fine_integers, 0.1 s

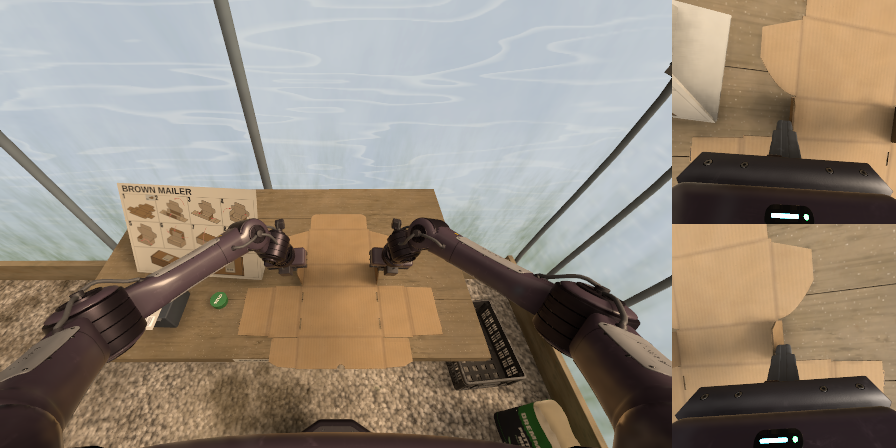R 588 -141 886, 30 10 -95, 0 -99 -11, 0. L 587 129 886, 31 -10 -95, 1 -99 11, 0. Base. Head 0 49. Camera 137 0 1623, 65 0 -76, 0 -100 0
58846,-14132,88603,-29998,206,-4663,0,58738,12918,88637,29996,344,4708,0,0,0,0,4,8608

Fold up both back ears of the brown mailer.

58744,-11997,88503,-29381,336,-4687,0,58648,10776,88441,29401,479,4599,0,5,5,-1,2,8609
